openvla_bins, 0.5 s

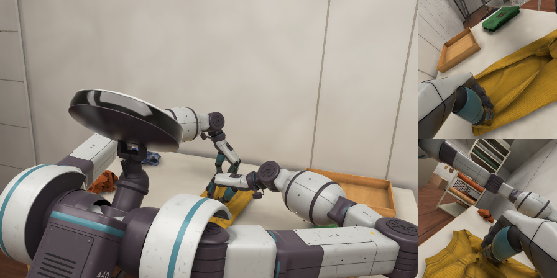R 13 232 1356, -45 77 46, -78 -59 22, 0, tips 20 50 154, 31 65 155, 5 63 155. L 62 171 1656, -24 90 35, -93 -32 19, 0, tips 22 -46 154, 30 -64 155, 6 -62 154. Base. Camera 1487, 3 -95 -30

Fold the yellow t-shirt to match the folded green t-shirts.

133 136 129 130 127 131 1 128 128 128 128 128 128 128 128 128 130 131 128 129 127 129 0 128 128 128 128 128 128 128 128 128 128 128 128
